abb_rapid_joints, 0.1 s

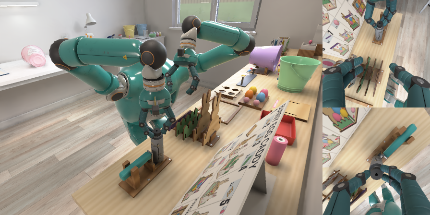R joints 6 144 46 91 133 -89 156, 499 -247 920, 1 1 -100, -46 -89 -1, 22, tips 0 -21 146, 12 17 148, -12 19 147. L joints 152 48 -61 109 -76 84 -48, 412 -89 989, 28 -42 -86, -86 -51 -3, 59, tips 0 39 145, 12 -37 146, -12 -37 146. Torso joints 226. Base. Camera 883 -472 1261, -73 46 -50, 55 84 -3
T_ROB_R: MoveAbsJ [6.0,143.8,46.2,91.5,132.9,-89.5,155.7], vmax, fine, tool0;
T_ROB_R: g_MoveTo 22.0;
T_ROB_R: Set_thumb [0.0,-21.1,146.0];
T_ROB_R: Set_index [11.5,17.4,147.6];
T_ROB_R: Set_middle [-11.5,18.6,147.4];
T_ROB_L: MoveAbsJ [151.6,48.0,-60.9,109.1,-75.7,83.7,-48.0], vmax, fine, tool0;
T_ROB_L: g_MoveTo 59.2;
T_ROB_L: Set_thumb [0.0,38.8,145.3];
T_ROB_L: Set_index [11.5,-37.4,146.4];
T_ROB_L: Set_middle [-11.5,-37.5,146.4];
Set_torso [226.4];
Set_base [0.0,0.0,0.0];

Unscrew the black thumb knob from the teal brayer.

T_ROB_R: MoveAbsJ [5.8,143.6,46.6,91.8,132.7,-89.5,153.4], vmax, fine, tool0;
T_ROB_R: g_MoveTo 4.7;
T_ROB_R: Set_thumb [0.0,-7.5,141.0];
T_ROB_R: Set_index [11.5,8.2,144.0];
T_ROB_R: Set_middle [-11.5,11.0,143.8];
T_ROB_L: g_MoveTo 59.4;
T_ROB_L: Set_thumb [0.0,38.8,145.4];
T_ROB_L: Set_index [11.5,-37.7,146.4];
T_ROB_L: Set_middle [-11.5,-37.7,146.4];
Set_base [-0.2,0.0,0.0];
